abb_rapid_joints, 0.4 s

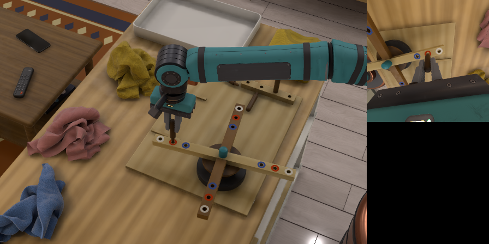R joints -1 25 73 1 82 103, 908 19 157, 0 1 -100, 98 -21 0, 15. Camera 788 1028 1348, 6 -65 -76, -99 -11 2
MoveAbsJ [-1.1,25.2,72.9,0.7,81.7,103.3], vmax, fine, tool0;
g_MoveTo 14.9;

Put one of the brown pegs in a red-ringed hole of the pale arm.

MoveAbsJ [-1.0,25.3,73.0,0.7,81.5,103.4], vmax, fine, tool0;
g_MoveTo 0.3;
